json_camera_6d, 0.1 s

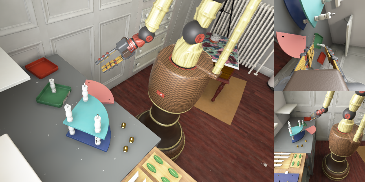R -182 -138 995, -83 53 17, -46 -49 -74, 44. Base. Camera 1628, 14 -70 -70
{"arm": {"position": [-0.182, -0.138, 0.995], "rotation": [0.309, 0.697, -0.647, -0.460, -0.486, -0.743], "gripper": 0.044}, "base": [0.000, 0.000, 0.000]}

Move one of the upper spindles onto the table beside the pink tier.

{"arm": {"position": [-0.196, -0.120, 0.951], "rotation": [0.372, 0.692, -0.619, -0.636, -0.295, -0.713], "gripper": 0.044}, "base": [0.000, 0.000, 0.000]}
